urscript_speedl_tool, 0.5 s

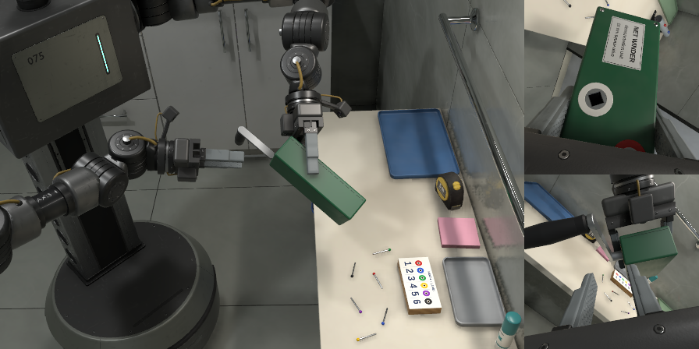R -99 754 846, 98 18 6, 18 -82 -55, 37. L 36 749 793, 1 56 -83, 17 -82 -55, 80. Camera 961, -5 68 73, 100 7 0

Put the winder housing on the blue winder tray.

speedl(in_tool([-0.058, 0.013, -0.172, 0.00, 0.00, 0.01]), a=5) # right
rq_move(0) # right
speedl(in_tool([0.093, -0.086, -0.067, 0.12, 0.02, 0.49]), a=5) # left
rq_move(93) # left
